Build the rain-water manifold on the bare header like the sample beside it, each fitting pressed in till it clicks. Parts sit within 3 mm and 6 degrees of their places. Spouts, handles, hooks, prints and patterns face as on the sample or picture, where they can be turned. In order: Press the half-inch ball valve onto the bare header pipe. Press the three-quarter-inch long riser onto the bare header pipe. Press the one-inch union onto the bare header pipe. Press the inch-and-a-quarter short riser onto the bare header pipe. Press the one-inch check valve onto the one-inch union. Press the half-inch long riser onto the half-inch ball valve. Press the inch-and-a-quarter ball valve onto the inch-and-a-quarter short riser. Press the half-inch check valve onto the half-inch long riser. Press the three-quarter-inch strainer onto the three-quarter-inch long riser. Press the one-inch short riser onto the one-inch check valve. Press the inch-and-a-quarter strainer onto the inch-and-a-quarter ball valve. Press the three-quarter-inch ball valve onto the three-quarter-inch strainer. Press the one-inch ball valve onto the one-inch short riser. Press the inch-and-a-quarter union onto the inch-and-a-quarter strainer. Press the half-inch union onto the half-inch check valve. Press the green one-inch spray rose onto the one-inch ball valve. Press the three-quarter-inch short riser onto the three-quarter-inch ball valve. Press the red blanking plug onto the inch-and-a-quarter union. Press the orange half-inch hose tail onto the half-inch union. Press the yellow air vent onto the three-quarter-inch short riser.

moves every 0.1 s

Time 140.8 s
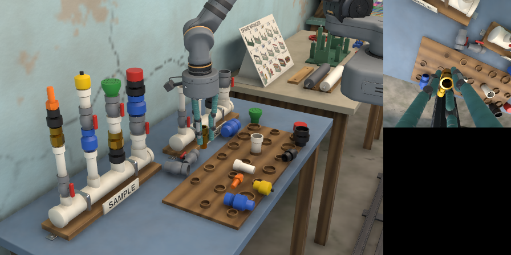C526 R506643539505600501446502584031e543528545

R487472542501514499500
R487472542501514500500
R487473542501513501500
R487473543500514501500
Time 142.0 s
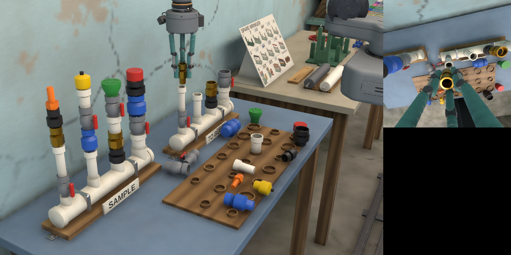C526 R492614594499600500501500600031e546520578

R496505511501503501500
R499507504
R500505500
hold
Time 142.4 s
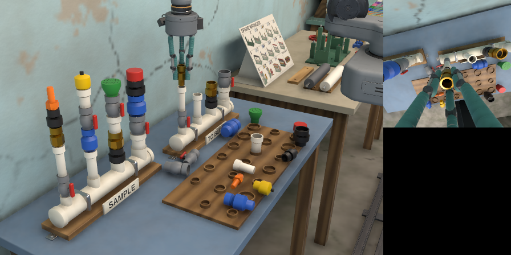C526 R492616596499600501503499600031e546522579

hold
hold
R500501501499501500500
R500502501
R500505501499500499500
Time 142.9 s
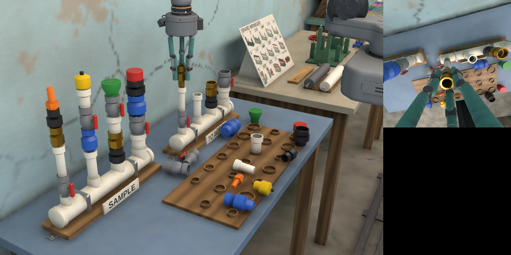C526 R492617596499600500503500600031e545523580

R500508500
R500511500
R500513500
R501516500501500500500
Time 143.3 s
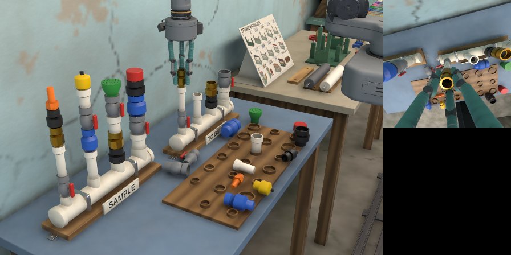C526 R491621596499600500503500600031e544525580

R501518500
R501519500
R500516500
R500512500
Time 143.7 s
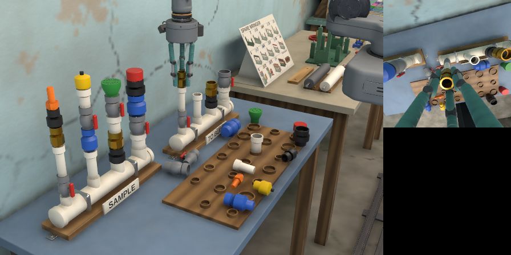C526 R492622596498600501503499600031e544526580

R500508500
R500503500
R500498500
R500497500
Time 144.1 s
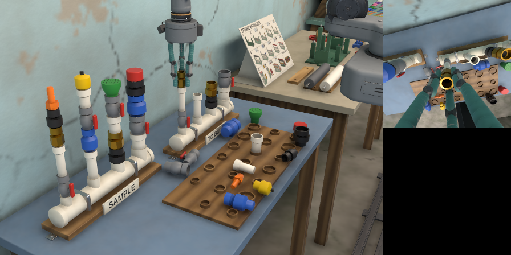C526 R492622596499600501503499600031e544525579

R500497500500500500500
hold
hold
R500497500500500500514
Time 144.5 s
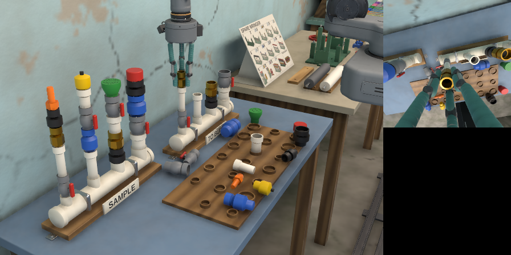C526 R492622596499600500503500600031e544525580

hold
hold
R501501500
hold
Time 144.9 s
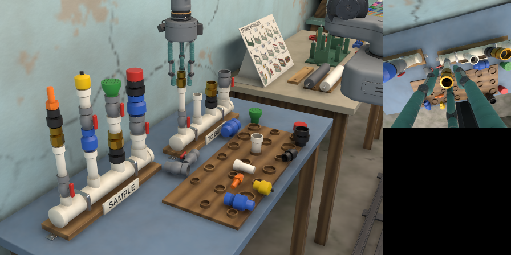C526 R492621596499600501503499600045e544525580

R500496500
R500490500
R501480499e506492499
R502472496500499500500e508487497
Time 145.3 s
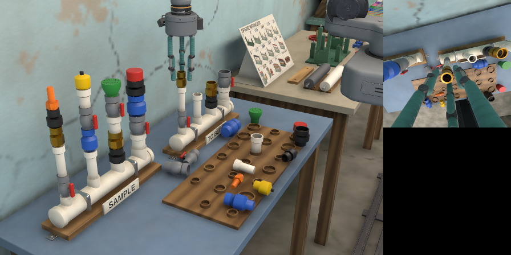C526 R492615596499600501503499600045e545523579

R506471487500495500500e511481492
R511476477501492500523
R515488466501489500500
R519499458500486499500
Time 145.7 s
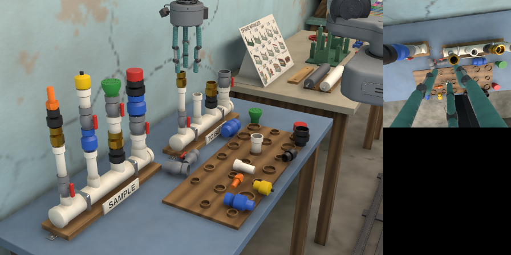C526 R496607584498600502489498599053e551513574

R521508455500484499500
R520512456500485498500
R521516456500485498500
R520519456500485497500
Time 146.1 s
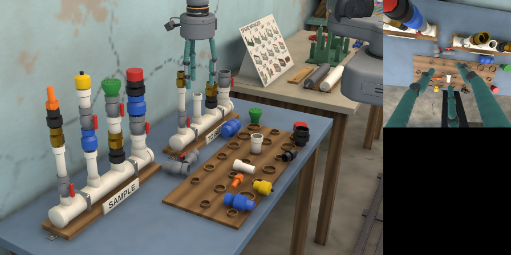C526 R505613564500600502466498594068e555509564

R520521457500484497500
R519523458499484498500
R518524460499485498500
R519526461500486498500
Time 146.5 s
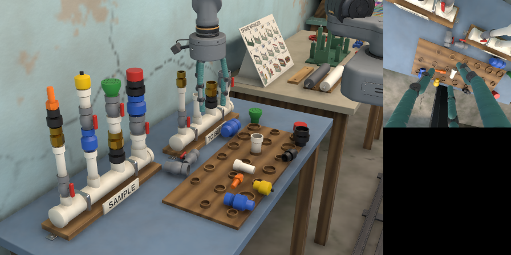C526 R512623546503600502445500584068e554510553

R519528460500485499500
R517528461499485499500e498515475
R517530462499486499500
R517531464499486500500
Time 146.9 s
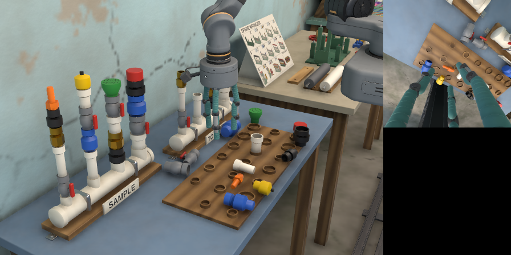C526 R519636528504600503428500570068e552516541

R516533464499486501500
R515534466499487502500
R515536467498488502500
R514536470497489502500
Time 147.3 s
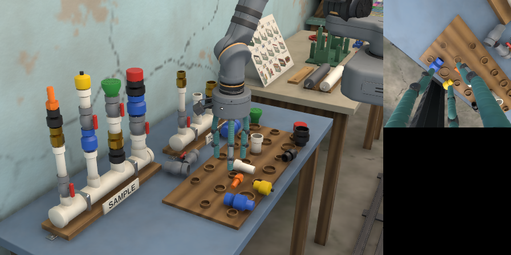C526 R525651513501600502416499554068e551525528

R511536474497490502500
R508532479498492502500
R505523487
R503514495499498501500
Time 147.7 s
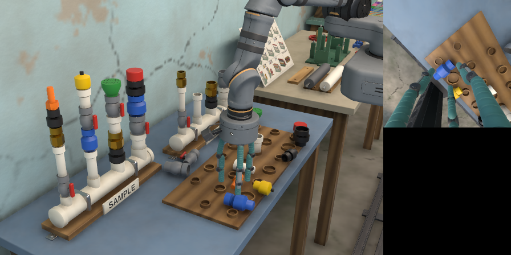C526 R528664505499600501411499546068e551536520

R501507499
R500502500499500500500
hold
hold
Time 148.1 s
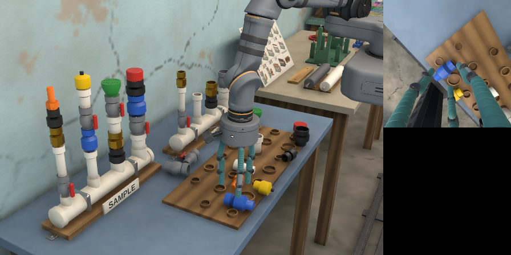C526 R528665505498600500411499546068e550537520

R500504500
R499510500
R499518500
R499523500
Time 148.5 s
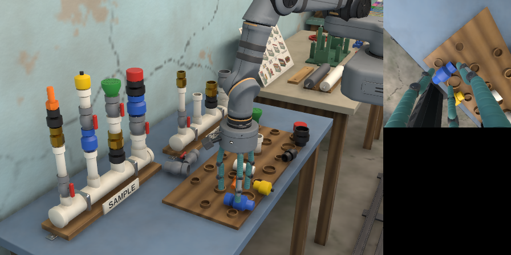C526 R528670505499600500411499546068e549541519

R500523500499501500500
R500518500
R500511501500500500500
R500506500500500500460
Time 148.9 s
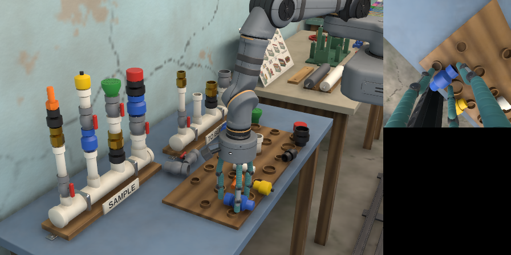C526 R528677505499600499411500546068e547548518

R500503500500500500460
R500502500500500500460
R500500500500500500460
R500500500500500500460
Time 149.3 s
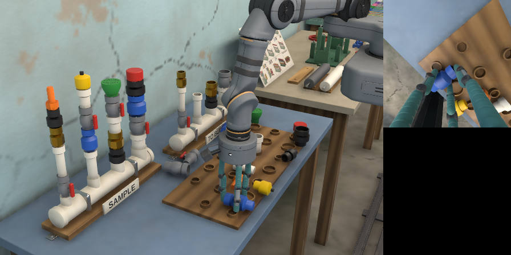C526 R528678505499600499411500546051e547549518

R500500500500500500490
R500500500500500500490
R500500500500500500490
R500499500
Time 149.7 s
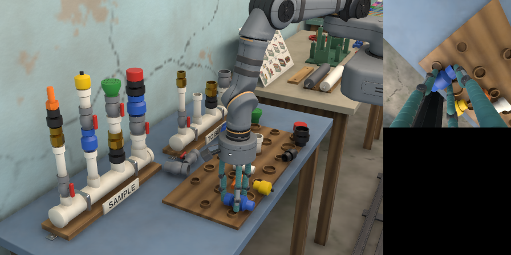C526 R528678505499600499411500546050e547549518

R500496500
R500490500
R500480500
R500472500
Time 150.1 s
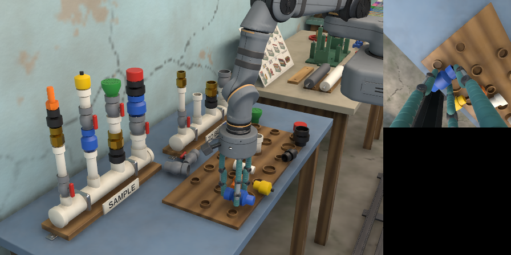C526 R528671505499600499411499546049e548545519

R500473500
R500479500
R500489500
R500496500
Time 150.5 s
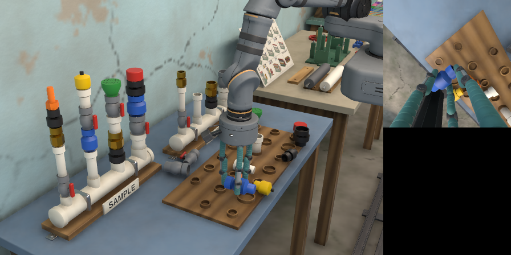C526 R528664505499600499411500546049e550537520

hold
R500500500
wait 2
Re496497496
hold
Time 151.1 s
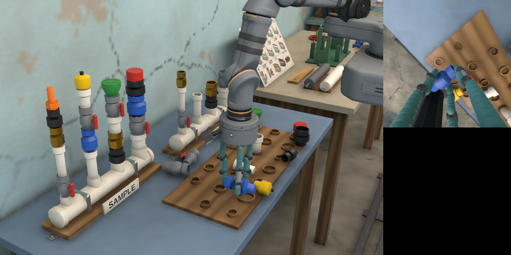C526 R528664505499600499411500546049e549536520

R498498504499499502500
R497494511498497503500
R496489522496495506500e504484521
R493484532495494510500e507480531
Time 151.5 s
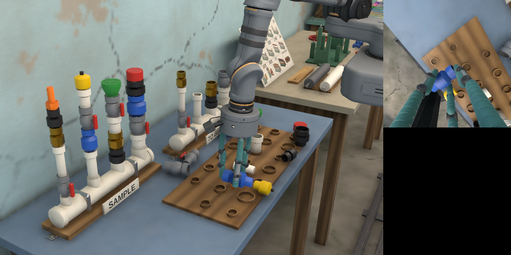C526 R526661512492600495409494542049e550533524

R490481541494494512500
R489479545494495512500
R490480548495498512500
R489481547496500512500
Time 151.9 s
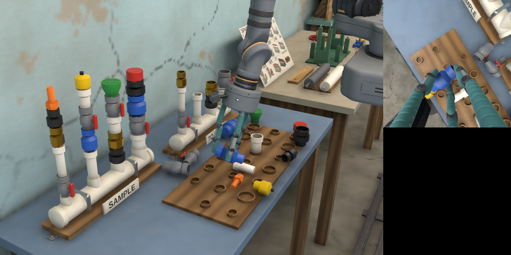C526 R523652532473595487410480538049e556525544

R489481548496501513500
R488480549497501514500
R489481549498502514500
R488482550499503515500
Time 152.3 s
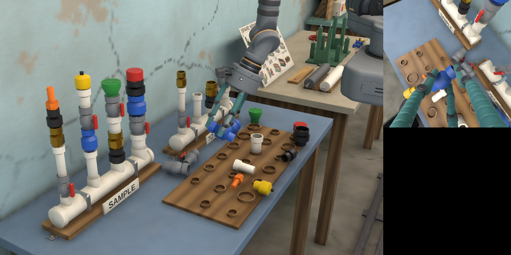C526 R519643554453587485417462540049e564521563

R488482549500503515500
R488482550501503516500
R488483549502503517500
R489484549502503518500
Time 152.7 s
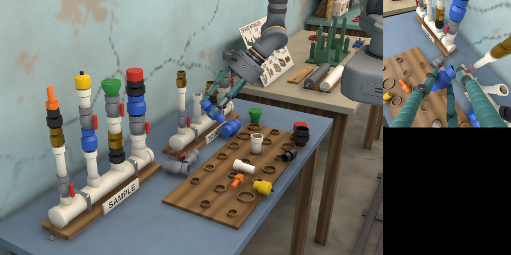C526 R514635576433573489430442542049e572522579

R489484547504502518500
R490485544505501518500
R490486541506501517500
R491487538507501517500
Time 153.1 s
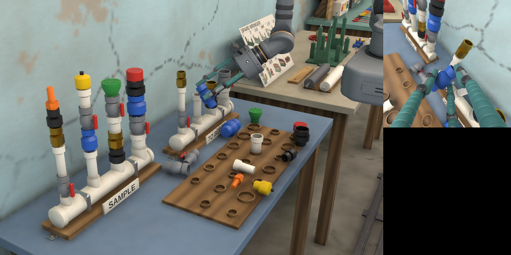C526 R511629595416554497448423537049e580529593

R492489534508500517500
R493490530509499517500
R494491527509499516500
R494493525509499516500
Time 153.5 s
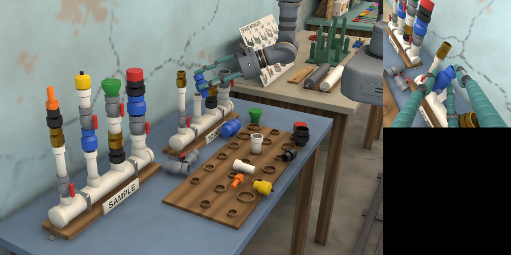C526 R509625608406533502468408524049e585540601

R495494522510499516500
R496494518510499515500
R497495516510499515500
R497497514510499514500
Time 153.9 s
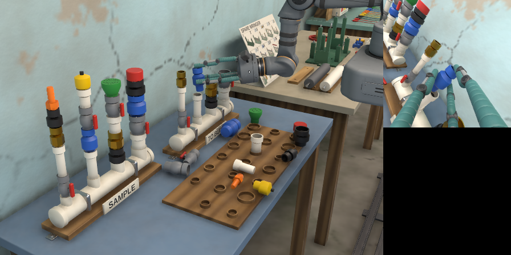C526 R507623616401511503490401508049e589555607

R498502511509499511500
R499507507506500508500
R500510503503500504500
R500509501
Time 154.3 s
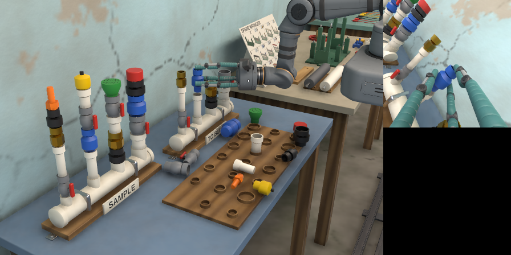C526 R507625618400501503499400500049e591567609

R500505500500500500500
hold
hold
R499502500501500500500
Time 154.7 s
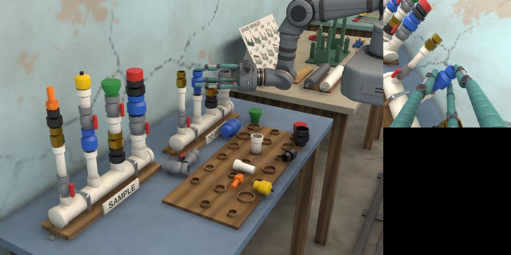C526 R507626618400501503499400500049e590568609

R499504500
R500507500
R501509500
R501510500
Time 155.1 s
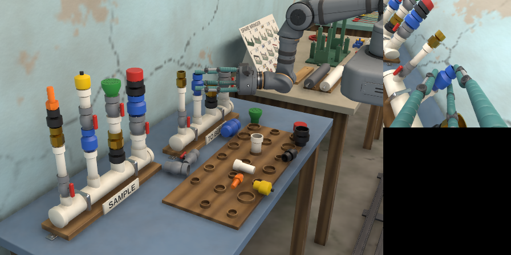C526 R507630618400500503500400499049e590571609

R500508500
R500506500
hold
hold
R500500500501500500514
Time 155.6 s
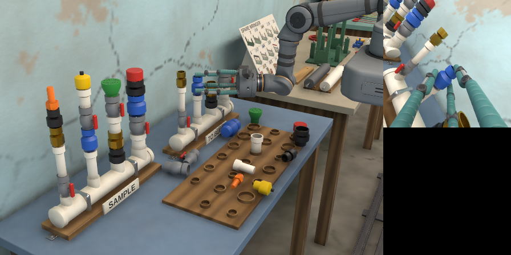C526 R507632618400501503499400499049e590573609

hold
hold
hold
hold
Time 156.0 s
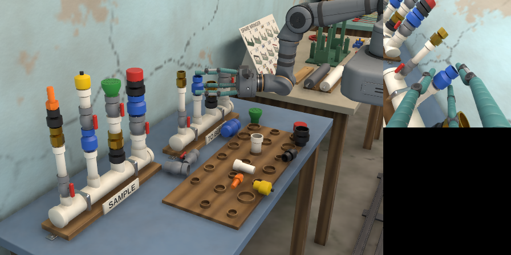C526 R507632618400501503499400498064e590573609

hold
hold
R505500500
R511500500
R518499500499500499500
